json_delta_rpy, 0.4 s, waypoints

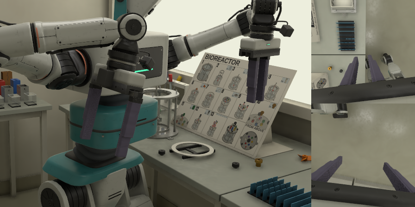R 340 -345 281, -5 -26 -97, 98 -18 0, 128. L 460 132 330, 0 0 -100, -13 -99 0, 30. Base. Camera 1019 -1007 607, -61 76 -24, 77 63 4

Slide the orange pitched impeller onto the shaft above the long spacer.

{"right": {"position": {"x": -1.8, "y": -0.3, "z": -0.3}, "rotation": {"roll": 0.1, "pitch": -0.2, "yaw": 0.0}}, "left": {"position": {"x": -0.5, "y": -1.8, "z": 0.9}, "rotation": {"roll": 0.1, "pitch": 0.0, "yaw": 0.0}}, "base": {"forward": 0.0, "left": 0.0, "turn_left": 1.9}}
